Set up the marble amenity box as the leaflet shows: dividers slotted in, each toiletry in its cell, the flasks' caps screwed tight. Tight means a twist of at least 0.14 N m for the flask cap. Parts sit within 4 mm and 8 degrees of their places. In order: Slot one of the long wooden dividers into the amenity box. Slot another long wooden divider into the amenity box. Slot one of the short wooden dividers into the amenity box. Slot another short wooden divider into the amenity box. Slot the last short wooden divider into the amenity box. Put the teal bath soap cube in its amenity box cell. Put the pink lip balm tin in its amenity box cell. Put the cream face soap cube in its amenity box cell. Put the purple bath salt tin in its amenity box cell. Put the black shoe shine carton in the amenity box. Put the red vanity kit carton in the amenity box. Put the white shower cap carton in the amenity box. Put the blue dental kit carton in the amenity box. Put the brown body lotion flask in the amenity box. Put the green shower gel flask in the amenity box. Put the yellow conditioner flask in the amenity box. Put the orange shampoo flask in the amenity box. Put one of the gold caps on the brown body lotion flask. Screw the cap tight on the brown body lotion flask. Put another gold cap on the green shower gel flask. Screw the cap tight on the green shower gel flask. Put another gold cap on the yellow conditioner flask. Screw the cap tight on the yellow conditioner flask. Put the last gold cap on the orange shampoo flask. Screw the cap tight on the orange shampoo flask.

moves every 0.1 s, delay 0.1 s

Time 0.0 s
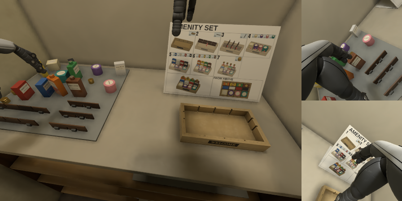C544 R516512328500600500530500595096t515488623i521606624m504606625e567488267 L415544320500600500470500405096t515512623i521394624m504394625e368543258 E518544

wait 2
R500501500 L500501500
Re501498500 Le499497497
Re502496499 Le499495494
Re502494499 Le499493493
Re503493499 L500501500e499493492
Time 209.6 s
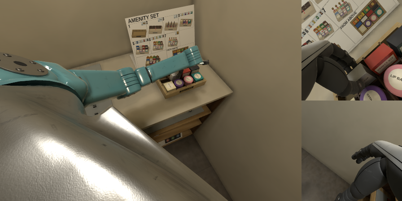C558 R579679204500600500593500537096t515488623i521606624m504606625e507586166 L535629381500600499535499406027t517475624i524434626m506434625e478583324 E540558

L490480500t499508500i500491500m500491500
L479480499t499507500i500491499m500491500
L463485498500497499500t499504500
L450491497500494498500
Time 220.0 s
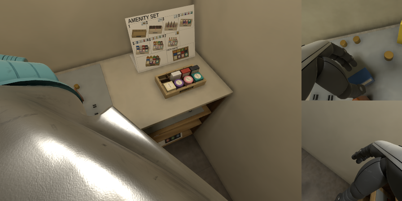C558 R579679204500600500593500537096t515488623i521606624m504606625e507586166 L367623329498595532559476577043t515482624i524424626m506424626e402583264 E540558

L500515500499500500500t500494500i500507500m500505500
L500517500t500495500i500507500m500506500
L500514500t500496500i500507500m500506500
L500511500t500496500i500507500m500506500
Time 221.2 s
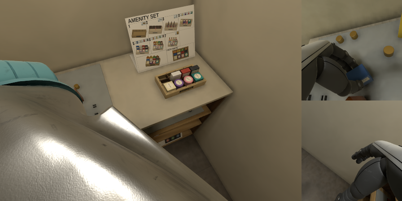C558 R579679204500600500593500537096t515488623i521606624m504606625e507586166 L367631329498595531559476577023t515473624i524436626m506434625e404585265 E540558

Lt503483495i499509497
Lm500508497
hold
hold
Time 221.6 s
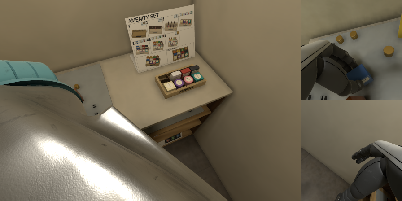C558 R579679204500600500593500537096t515488623i521606624m504606625e507586166 L367631329498595531559476577023t516473624i524436626m506435625e404585265 E540558

hold
Lt501483495
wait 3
L500494499e496496498
L501488496
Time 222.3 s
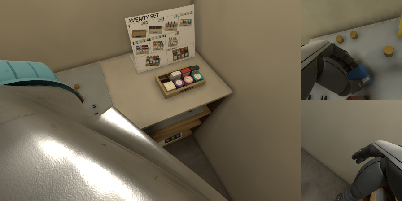C558 R579679204500600500593500537096t515488623i521606624m504606625e507586166 L367630329498595531559476577023t516473624i524436626m506435625e403584264 E540558

L505485485500502500500
L510488472500505500500
L513494460500511500500
L515499455500517500500
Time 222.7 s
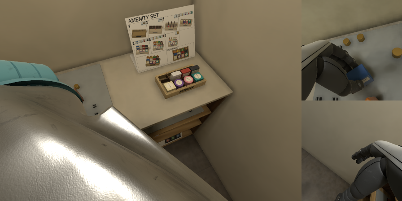C558 R579679204500600500593500537096t515488623i521606624m504606625e507586166 L371625319500595531565476572023t516473624i524436626m506435625e405582252 E540558

L518501456500519500500e517482441
L523501463500518500500e518481449
L532498480500514499500e516489468
L540495499500510499500e511500488
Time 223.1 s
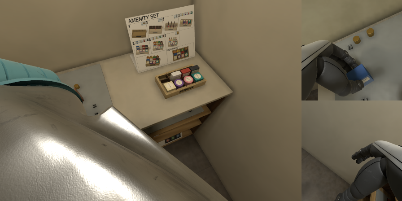C558 R579679204500600500593500537096t515488623i521606624m504606625e507586167 L381625304508595530581476554023t516473624i524436626m506435625e412576232 E540558

L544493517500509500500e502508508
L544492529500510500500e494513522
L540491535500514500500e486511531
L536491537499518499500e475501535
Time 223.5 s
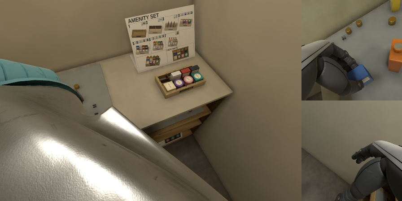C558 R579679204500600500593500537096t515488623i521606624m504606625e507586166 L399622314512595529588477541023t516473624i524436626m506435625e411580239 E540558

L534492537500519499500e474498538
L532492537500520500500e481501540
L532492537500520500500e488505541
L532492537500520500500e491505543
